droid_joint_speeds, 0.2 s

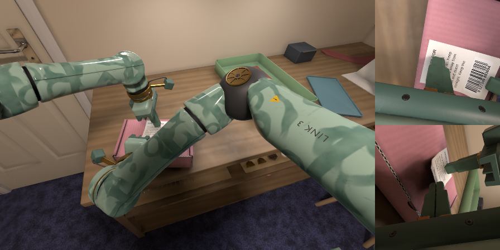R joints 96 -11 -118 99 88 -136 94, 480 38 901, 83 -26 -49, 47 -14 87, 0. L joints 100 10 -107 65 130 -79 -28, 569 13 888, -4 -21 -98, -98 20 0, 0. Torso joints 287. Base. Head -11 48. Camera 163 -15 1320, 65 -13 -75, -19 -98 0

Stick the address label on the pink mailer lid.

[0.00, 0.00, 0.00, 0.00, 0.00, 0.00, -0.01, 1.00, -0.02, -0.01, 0.00, -0.03, -0.01, 0.00, -0.02, 1.00, 0.000, 0.000, 0.000, 0.00, 0.00, 0.00]
